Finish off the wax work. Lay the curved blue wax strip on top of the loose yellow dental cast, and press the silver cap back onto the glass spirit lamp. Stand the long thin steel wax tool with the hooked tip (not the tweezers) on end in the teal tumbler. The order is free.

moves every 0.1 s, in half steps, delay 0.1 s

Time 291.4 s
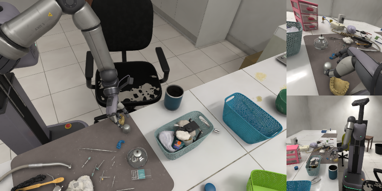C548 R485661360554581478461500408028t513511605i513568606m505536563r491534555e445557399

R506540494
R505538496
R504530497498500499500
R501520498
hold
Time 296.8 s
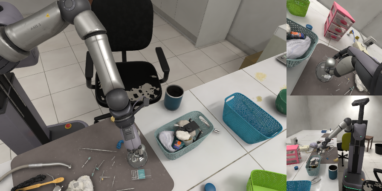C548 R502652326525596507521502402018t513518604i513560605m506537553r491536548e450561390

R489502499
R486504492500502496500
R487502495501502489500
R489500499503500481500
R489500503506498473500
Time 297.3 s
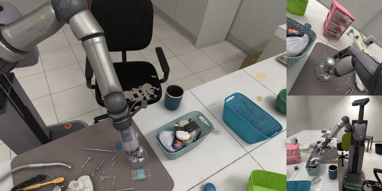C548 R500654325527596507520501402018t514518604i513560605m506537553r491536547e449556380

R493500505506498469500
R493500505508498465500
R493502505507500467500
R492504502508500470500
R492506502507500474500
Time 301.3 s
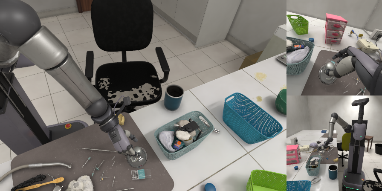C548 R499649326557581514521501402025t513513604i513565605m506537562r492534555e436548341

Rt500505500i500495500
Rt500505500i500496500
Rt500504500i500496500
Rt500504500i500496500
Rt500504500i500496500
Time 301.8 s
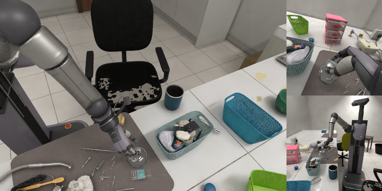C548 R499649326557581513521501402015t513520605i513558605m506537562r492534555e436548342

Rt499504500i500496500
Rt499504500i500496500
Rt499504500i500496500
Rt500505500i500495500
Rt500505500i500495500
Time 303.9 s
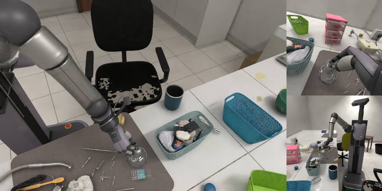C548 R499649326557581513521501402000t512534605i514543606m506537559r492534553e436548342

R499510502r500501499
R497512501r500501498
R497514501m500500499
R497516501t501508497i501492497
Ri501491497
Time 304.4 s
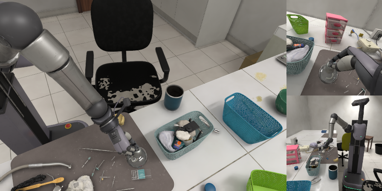C548 R499651326558581513521501402000t513535604i515543605m506537558r491535551e437550341

hold
Rt500509497
hold
Rt500510498i500491497
hold
R500502500t500510497
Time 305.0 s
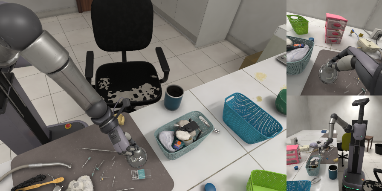C548 R499651326558580513521501402000t513535605i515542605m506537558r492535551e437550340

R500488500
R499474502
R499462502
R496466503t501505498i500497499m500500501r500500501
R498478503m500500502r500499502
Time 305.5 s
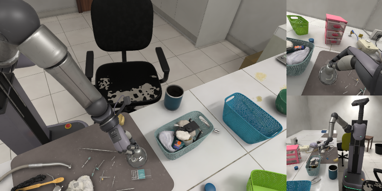C548 R499647326557581514521501402000t511535605i514542605m506537558r492535551e435547342

Rt502507498i501495498
Rt503512496i502490496m499500500r500499500
R500498500t502512497i501491497m500500498r500501498
Rt502503499i500501500m500500499r500500499
Rt502503499i500502501m500500502r500500501
Rt502502499i500502501m500500503r500499503
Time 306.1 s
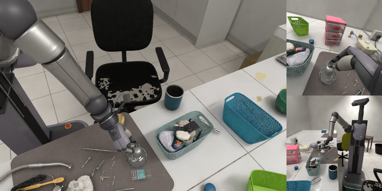C548 R499646326557581514521501402000t511534605i514541605m505537558r492534552e434545343

Rt501503499m500500503
Rt501506498i501496498m500500501r500500501
Rt501507498m500500499r500501499
Rm500500498r500501498
Rt501502499i500501500m500500499r500500499
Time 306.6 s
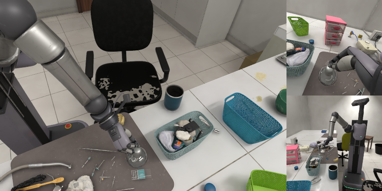C548 R499646326557581514521501402000t511534605i515542605m505537561r492534554e434545343

Ri499502500m500500501r500500501
Rt501502499
Rt501504499i500501500m500500502r500500502
Rm500500501
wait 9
Rt501503499
hold
hold
Rt501504499
hold
hold
hold
Rr500500499
hold
hold
hold
Rm500500499
hold
hold
hold
hold
hold
hold
hold
hold
Rt501505498i501499499m500500499r500500499
hold
Rt501504499i500500499m500500499r500500499
Rt501503499i500501500
hold
Rt501503499i500502500m500500501r500500501
hold
Ri500501500
hold
hold
hold
hold
hold
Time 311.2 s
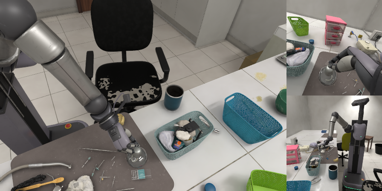C548 R499646326557581514521501402000t511533604i516541605m505537561r492534554e434545343

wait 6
Ri501502500
Rt501497500i500509502
Rt500483502i498526503
Rt499470502i498537502m500500501r500500501
Rt501462499i498542497m500500502
Rt502471497r500500501
Rt501481496
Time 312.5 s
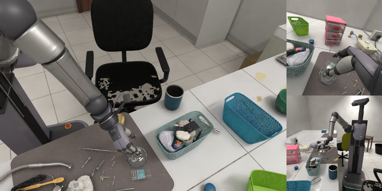C548 R499646326557581514521501402045t511501606i514580607m505537562r492534555e434545343

Ri499506498
Rt500496499
Rt500504501i499496501
R495496504500496500500t501510500i500489499
R494494506496492503500t501513496i500489497
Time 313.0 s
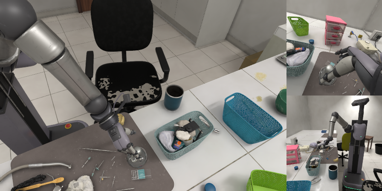C548 R499646326557581514521501402060t512490603i513587604m505537562r492534555e434545343

R488490509494482506500t501511494i500486487
R485486515491472509500i500489488
R480484519490464510500i500490491
R478484520486458513500i501490497
R475486520486454513500t498495490i500494500
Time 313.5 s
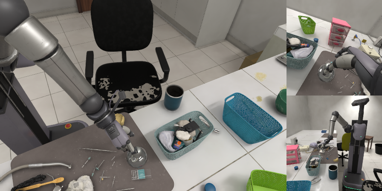C548 R496644328551584518537498407031t514509607i513567592m505537562r492534555e431543342

R474490522485452515500t498500488i500495500
R474492522485452515500t500509491i500497500
R476496523485454515500t501511494
R476496523485454515500t501510497
R476500523485454515500t500501499i501498499
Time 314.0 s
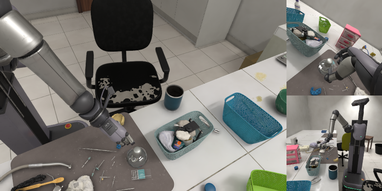C548 R491643333535591523566494425022t514514591i514560592m505537562r492534555e425540341

R476504523486454513500t500499500i501495499m500500499r500500499
R478516522486454513500t500501500i500500501m500499500r500500501
R478538522486456513500t500503500i499501501m500500501
R479560521488460514500t500501499m500500501
R482584520489462512500t500502500
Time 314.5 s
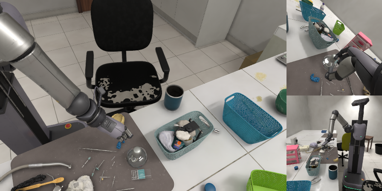C548 R486646337518596522587495450018t514517591i514559592m505536563r492534556e422540337

R483598518490466510500
R483600518491468509500
R485590515492474507500e538572469
R487568511493480505500
R491548509495486504500
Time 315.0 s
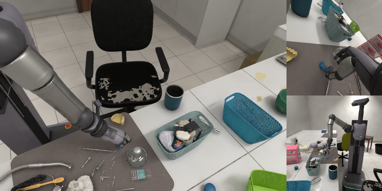C548 R482665340507598518596499471017t514519591i514559592m505536563r492534556e431552331

hold
R498510503
hold
hold
R499500502
R499504502500504500500
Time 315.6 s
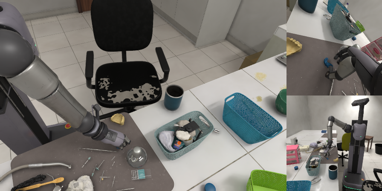C548 R481670341504598517597500476017t514519591i514559592m505536563r492534556e433557329

R499508502500508500500
R498516503500512500500
R498520503500514500500
R498522503500512500500
R499520502
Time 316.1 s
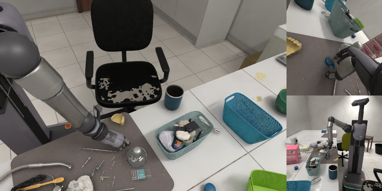C548 R481673341505598517595500470017t514519591i514559592m505536563r492534556e435559330

R499516502
R499512502
hold
hold
hold
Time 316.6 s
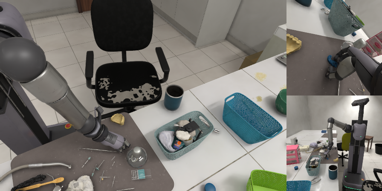C548 R481676341506598517595500468017t514519591i514559592m505536563r492534556e437562330

Rt501504500i501495500
Rt501505500
Ri501495500
Rt500503500i500495500
Ri500495500
Rt500502500i500495500
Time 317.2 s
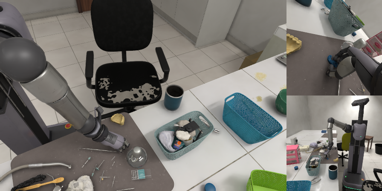C548 R481676341506598517595500468009t514524591i515553592m505536563r492534556e437562330

Rt500503500i501494500
Rt500502500i500498500
Rt500501498i500497498m500500499r500500499
Rt501504497i501495496m500500497r500500497
hold
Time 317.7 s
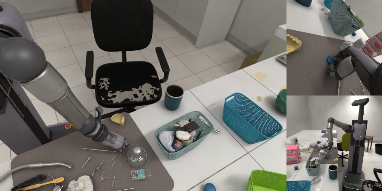C548 R481676341506598517595500468006t514524591i515549592m505537562r492534555e437562330

Rt501506498i501494497m500500497
Rm500500497r500500498
Rr500500498
Rm500500497r500500498
hold
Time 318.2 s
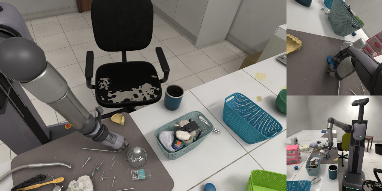C548 R481676341506598517595500468006t515524591i515549592m505537558r492534552e437562330

Rt500506497m500500497r500500498
hold
R499496502
R499492502m500501498r500501498
R499484502
R497478505498504499500
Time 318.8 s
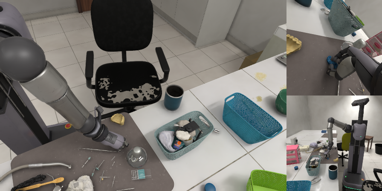C548 R481675341506598517595500468006t515525591i515549592m505537554r492535549e437562330

R498470512498508499500
R495468525498518499500r500501499
R494468540500528500500
R491474552500536500500
R491482561500542500500
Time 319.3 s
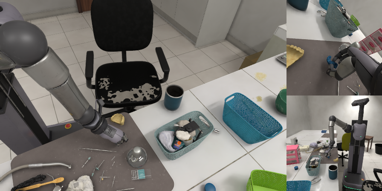C548 R481670345508598516591500458006t515525591i515549592m505538553r492536547e438556336

R488488567500546500500
R489494569500550500500
R488496571500550500500
R488498571499550502500
R486498570499550502500
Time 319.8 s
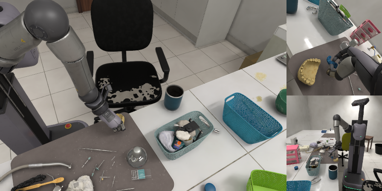C548 R479668358513598513572500430006t515525591i515549592m505538553r492536547e446553355

R486498570500550500500e514504581
R488496567500548500500
R489496560500544500500
R491496550500536500500
R490496538500526500500
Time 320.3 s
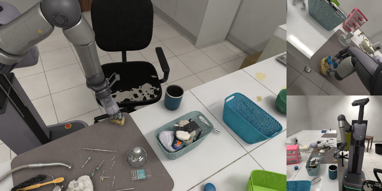C548 R477667371516598508545500411006t515525591i515549592m505538553r492536547e449553371

R494496524500516500500
hold
hold
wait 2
R500502500
R501506498
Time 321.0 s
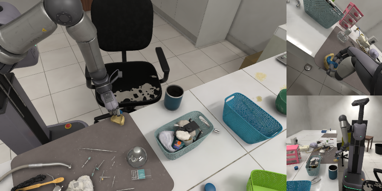C548 R477667375516598506536500407006t515525591i515549592m505538553r492536547e449554375

R502510497
R502514497
R502512497500502500500
R501508498t500504498i501496499
R500504500t500501499i500499499
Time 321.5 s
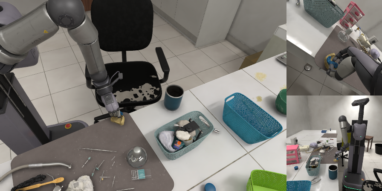C548 R477669374516598506536500407006t515525591i515549592m505538553r492536547e450556375

R497502501500500500500t500499500i500501500
Rt500497500i500502500
Rt500496501i500503500
Rt499495500i499504500
Rt500500499i499505500m500499504r500499504
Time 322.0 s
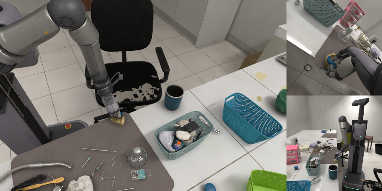C548 R477670374516598506536500407010t515522591i515551592m505538553r492536547e450556375

Rm500499506r500498505
Rm500499506r500498506
Rm500500505r500499504
Rt500501500m500500504r500500503
Rr500500502
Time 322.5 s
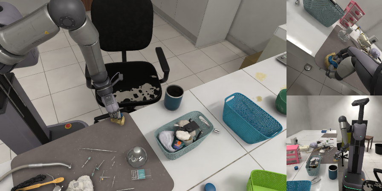C548 R477670374516598506536500407012t515522590i514556592m505536560r492534553e450556375

hold
hold
R499494502
R498488499
R497476494499502502500
R496464482500506504500t500501500i500499499
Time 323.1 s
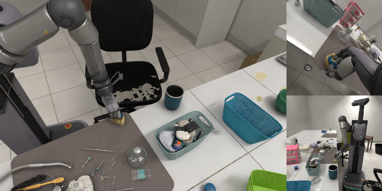C548 R477669374516598506536500407011t515523590i514556592m505536562r492534555e450556375

R496448461499512506500t500503499i501496498m500500499
R492438441499520511500t500502500i500498499m500500501
R489440416497528514500t500502500i500498500m499500500
R486452398497534519500t500504499i500497499m500500498r500500498
R484476388496536520500t500499500i500499500m500501500r500500501
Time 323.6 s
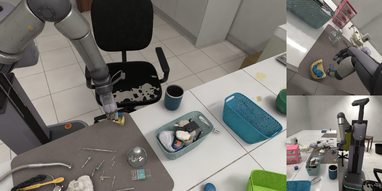C548 R476659363511599503524501403007t515525590i515553591m505536562r492534555e444547367

R485500387497536521500t500499501i500501501m500500501r500500501
R488526395497534519500
R488548406497530517500
R490560423498524512500
R492564441497520510500
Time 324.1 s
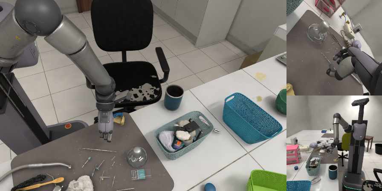C548 R473662342497600501500501400008t515525591i515554592m505536562r492534556e443549354

R494552458499514506500
R495538472498510503500
R496520486
hold
hold
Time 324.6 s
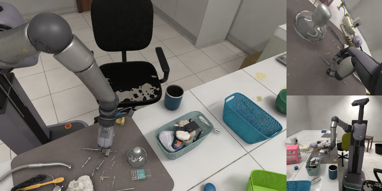C548 R472671334493600501492500400008t515525591i515554592m505536562r492534556e447558350

hold
R499502502
R499508502
R499514502
R499520502
R500522500
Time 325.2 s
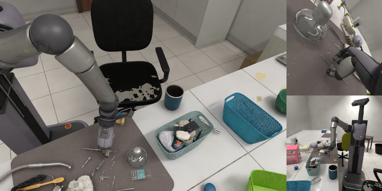C548 R472672334493600501492500400008t515525591i515554592m505536562r492534556e448559350

R500520500
R499516502
R499510502
hold
hold
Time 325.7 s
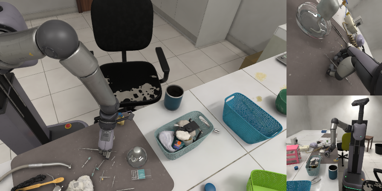C548 R472676334493600500492500400008t515525591i515553591m505536562r492534556e450563351

hold
Rt500505499i500495500
hold
Rt500504500
Rt500502500i501496500
Rt500502500i501496501
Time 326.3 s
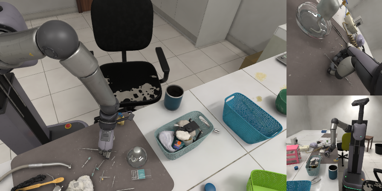C548 R472676334494600500492500400001t515529590i515549591m505536562r492534556e450563351

Rt500502500i500496501
Rt500503500i500496500
Rt500504500i500496500
Rt500504500
Rt500501499i500499499
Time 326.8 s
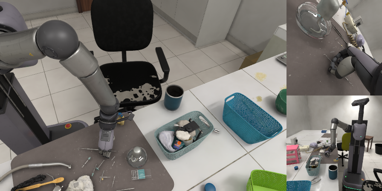C548 R472676334494600500492500400000t515532591i516545591m505536562r492534556e450563351

Rt501503498i501497498m500500498r500500498
Rm500500497
Rt500503498i500496498r500500497
Rm500500497
hold
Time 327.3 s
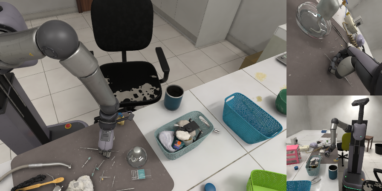C548 R472676334494600500492500400000t515532590i516545591m505536560r492534554e450563351

Ri501496499m500500497r500500498
hold
hold
Rm500500498r500500498
hold
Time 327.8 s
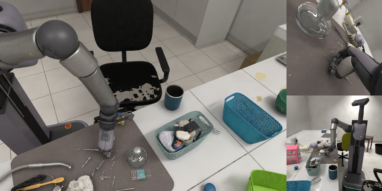C548 R472676334494600500492500400000t515532590i516544591m505536556r492534551e450563351

R499498502
R499494502m500501499r500501499
R499488502
R499480502499500502500
R499470502
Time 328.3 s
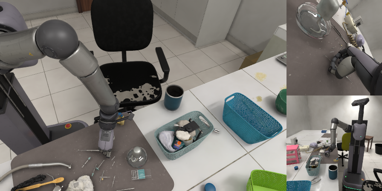C548 R472676334494600501492500400000t514532590i516544592m505537554r492535549e450562351

R499458502
R499446502
R497442501
R497448501
R499462502
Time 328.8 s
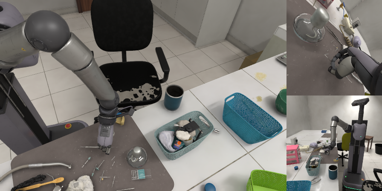C548 R472667334493600500492500400000t514532590i516544592m505537554r492535549e446556349

R499478502
hold
hold
hold
R505492507502500497500
R513486514501500494500t501503499i500496497r500501499
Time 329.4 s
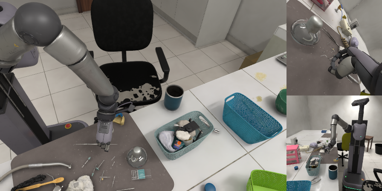C548 R472663334493600500492500400000t514532590i516544592m505537554r492535549e443552349

R527472526502500485500
R540458536501498478500
R555444549503498470500
R564434558503498465500
R570428564503500463500
